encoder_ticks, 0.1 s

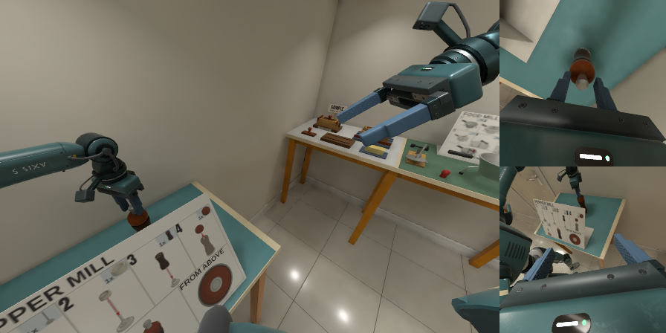R joints 64 69 -15 113 -54 91 -15, 363 -241 475, 22 76 -61, 94 -33 -7, 110. L joints 99 48 -106 87 -83 82 -167, 518 283 186, 0 1 -100, 42 91 1, 44. Torso joints 494. Base. Camera 117 -14 578, 81 -14 -56, -16 -99 0
2771,2832,1874,3329,1438,3085,1881,110,3176,2592,843,3032,1098,2978,143,44,494,0,0,2048

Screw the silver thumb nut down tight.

2770,2833,1874,3330,1438,3084,1880,110,3194,2598,852,3043,1104,2996,153,44,494,0,0,2048
